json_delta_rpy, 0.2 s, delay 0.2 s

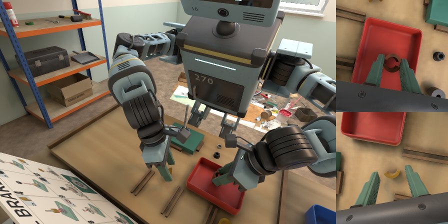R 582 54 57, -14 35 -93, 92 39 1, 47. L 523 186 60, -1 -49 -87, -100 0 1, 28. Base. Camera 874 200 495, -70 -40 -59, -53 84 6

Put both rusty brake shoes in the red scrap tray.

{"right": {"position": {"x": 0.4, "y": 0.0, "z": -2.3}, "rotation": {"roll": -0.1, "pitch": 0.0, "yaw": -0.3}}, "left": {"position": {"x": -0.1, "y": 0.2, "z": -2.1}, "grip": 0.00}}
